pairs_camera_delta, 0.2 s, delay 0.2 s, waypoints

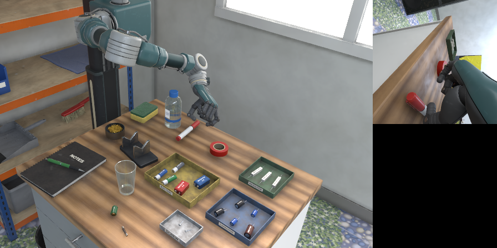R 48 1 1325, -39 92 0, 81 34 -47, 27, tips 16 18 107, 16 76 108, 6 44 74, -10 40 66, -22 39 60. Camera 753, 5 -84 -55

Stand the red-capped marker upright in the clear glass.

position x=-15 y=-8 z=+20 rotation rx=-0.8 ry=-1.9 rz=+0.1 grip=+1 thumb thumb_x=+0 thumb_y=+0 thumb_z=+0 index index_x=+0 index_y=+0 index_z=+0 middle middle_x=+0 middle_y=+0 middle_z=+0 ring ring_x=+0 ring_y=+1 ring_z=-1 little little_x=+1 little_y=+0 little_z=-2
